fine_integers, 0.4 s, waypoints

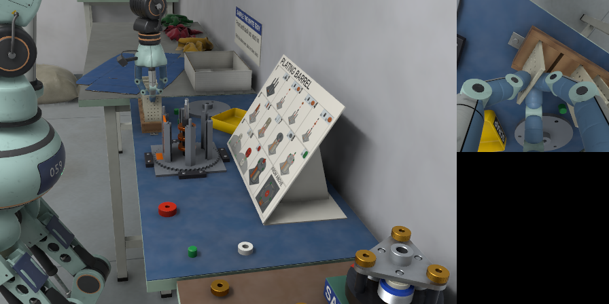R 252 233 105, 1 0 -100, -31 95 0, 1, tips 0 -11 147, 6 5 146, -6 5 145. Base. Camera 585 -1061 556, -8 90 -43, 99 10 3
25194,23297,10518,-4926,30968,59,136,0,-1065,14653,614,474,14618,-594,480,14523,0,0,0

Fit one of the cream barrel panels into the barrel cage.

25353,23149,13511,-4990,30958,56,579,0,571,13736,-1119,-788,13288,1079,-637,13350,11,-18,0
